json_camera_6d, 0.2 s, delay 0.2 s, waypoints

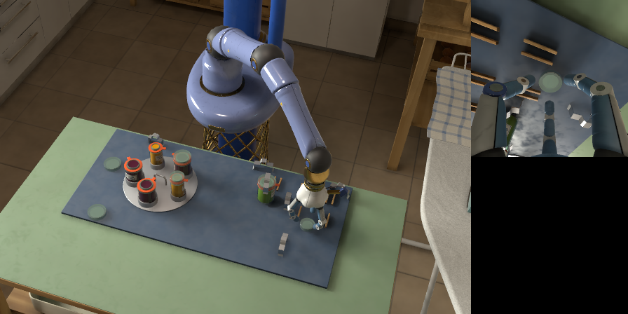R 222 183 1913, -2 70 72, -45 63 -63, 54, tips 0 -35 147, 31 17 147, -30 17 147. Base. Camera 1537, 3 -70 -72
{"arm": {"position": [0.222, 0.183, 1.913], "rotation": [0.891, 0.339, -0.303, -0.454, 0.630, -0.629], "gripper": 0.054, "thumb": [0.000, -0.035, 0.147], "index": [0.031, 0.017, 0.147], "middle": [-0.030, 0.017, 0.147]}, "base": [0.000, 0.000, 0.000]}

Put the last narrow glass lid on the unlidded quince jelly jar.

{"arm": {"position": [0.220, 0.200, 1.926], "rotation": [0.891, 0.339, -0.303, -0.454, 0.630, -0.629], "gripper": 0.043, "thumb": [0.000, -0.028, 0.147], "index": [0.025, 0.014, 0.147], "middle": [-0.025, 0.014, 0.147]}, "base": [0.000, 0.000, 0.000]}
